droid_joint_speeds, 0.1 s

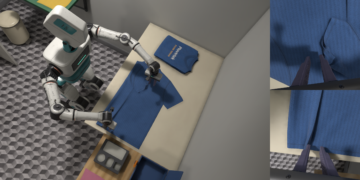R joints 113 39 -121 76 -69 80 -60, 551 -291 825, 0 0 -100, 100 0 0, 30. L joints 102 12 -117 35 -65 80 -70, 668 205 826, 10 0 -99, -99 -2 -10, 30. Torso joints 217. Base. Camera 789 -597 2405, -12 39 -91, 87 49 9

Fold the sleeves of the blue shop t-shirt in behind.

[-0.02, -0.10, 0.04, -0.22, 0.05, 0.09, -0.10, 0.77, 0.05, 0.03, 0.02, 0.00, 0.05, -0.06, 0.54, 0.71, 0.000, 0.000, 0.000, 0.00]
